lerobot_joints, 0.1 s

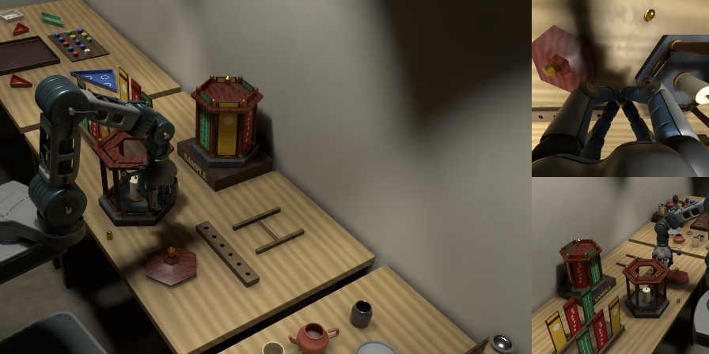R joints 67 -61 2 128 -3 51 -41, 412 -168 132, 0 3 -100, 80 61 2, 10, tips 0 -14 157, 15 0 156, 0 15 157, -14 0 157. Torso joints 575. Base. Camera -358 -1305 1269, 58 55 -60, 72 -69 8
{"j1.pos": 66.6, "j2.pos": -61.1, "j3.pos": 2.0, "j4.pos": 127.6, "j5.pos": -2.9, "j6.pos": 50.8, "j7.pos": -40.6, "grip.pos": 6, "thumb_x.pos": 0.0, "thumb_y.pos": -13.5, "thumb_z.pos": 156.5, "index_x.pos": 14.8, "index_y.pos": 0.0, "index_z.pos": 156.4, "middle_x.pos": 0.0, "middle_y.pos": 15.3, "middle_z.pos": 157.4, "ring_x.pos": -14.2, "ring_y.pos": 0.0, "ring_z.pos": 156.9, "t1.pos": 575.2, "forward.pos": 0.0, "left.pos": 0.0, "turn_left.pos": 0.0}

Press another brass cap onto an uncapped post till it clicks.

{"j1.pos": 65.6, "j2.pos": -61.2, "j3.pos": -5.2, "j4.pos": 124.1, "j5.pos": -2.0, "j6.pos": 61.5, "j7.pos": -39.8, "grip.pos": 0, "thumb_x.pos": 0.0, "thumb_y.pos": 12.7, "thumb_z.pos": 139.2, "index_x.pos": -22.0, "index_y.pos": 0.0, "index_z.pos": 127.4, "middle_x.pos": 0.0, "middle_y.pos": -25.6, "middle_z.pos": 125.5, "ring_x.pos": 24.7, "ring_y.pos": 0.0, "ring_z.pos": 126.0, "t1.pos": 575.2, "forward.pos": 0.0, "left.pos": 0.0, "turn_left.pos": 0.0}
